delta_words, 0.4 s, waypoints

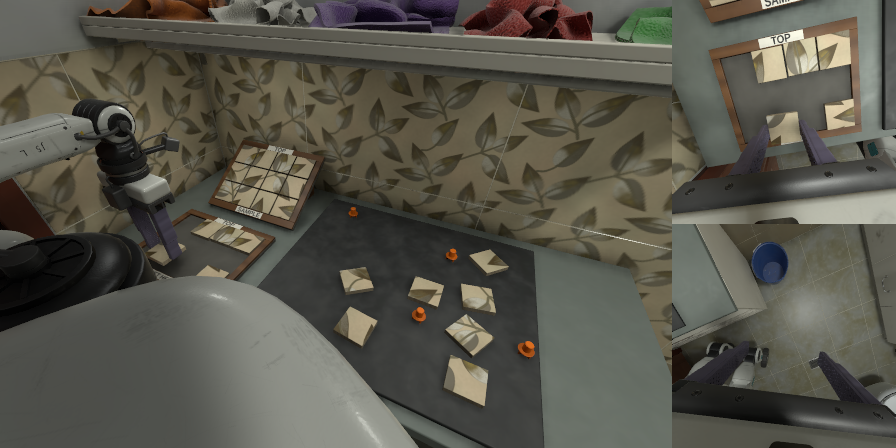R 477 256 -170, 0 100 0, 56 0 -83, 128. L -356 420 463, -1 100 1, 88 1 -48, 55. Base. Head 56 38. Camera 475, 0 62 79, 100 0 0

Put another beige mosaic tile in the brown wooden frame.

R right 0 L left 6 down 9 ccw 2 close 8 B500500500
